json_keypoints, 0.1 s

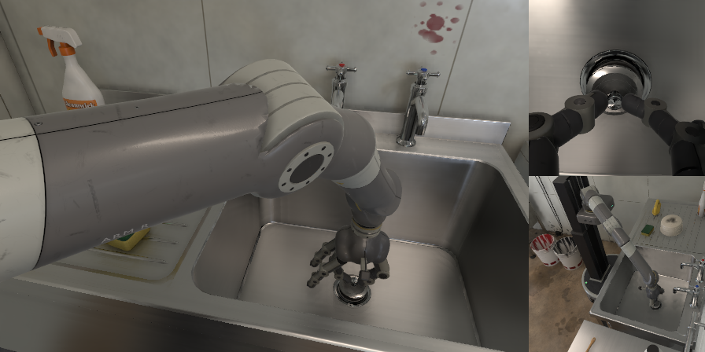R 636 -396 47, 7 0 -100, 0 100 0, 13, tips 0 -22 175, 30 97 176, 0 15 176, -30 97 176. Camera 66 -318 734, 79 19 -58, 22 -97 -1
{"arm": {"points": [628.1, -395.7, 166.7, 636.0, -412.2, 47.0, 636.0, -379.0, 47.0], "thumb": [0.0, -21.6, 174.6], "index": [30.3, 96.7, 175.9], "middle": [0.0, 14.9, 176.1], "ring": [-30.3, 96.7, 176.0]}}

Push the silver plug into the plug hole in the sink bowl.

{"arm": {"points": [628.4, -394.9, 161.5, 636.5, -404.8, 41.8, 636.5, -384.8, 41.8], "thumb": [0.0, 0.8, 165.3], "index": [30.3, 97.2, 175.8], "middle": [0.0, -20.8, 156.2], "ring": [-30.3, 97.2, 175.8]}}
